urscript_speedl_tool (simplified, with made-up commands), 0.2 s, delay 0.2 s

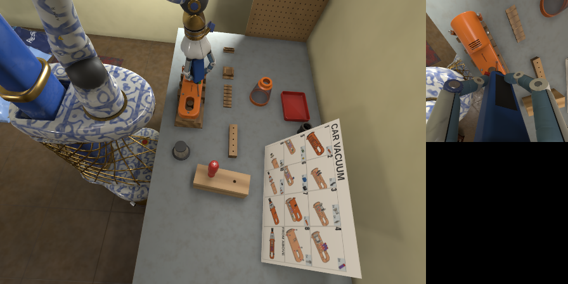R -7 581 552, 5 100 1, 49 -2 -87, 36, tips 0 -23 145, 23 10 144, -28 10 146. Base. Camera 1582, 8 90 44, 100 -8 0

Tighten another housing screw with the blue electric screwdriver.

speedl(in_tool([0.000, 0.000, -0.001, 0.01, 0.05, -0.65]), a=5)
rq_move(218)
set_thumb([0.000, -0.003, 0.007])
set_index([-0.004, -0.007, -0.010])
set_middle([0.008, 0.009, -0.001])
set_base([0.000, 0.000, 0.00])
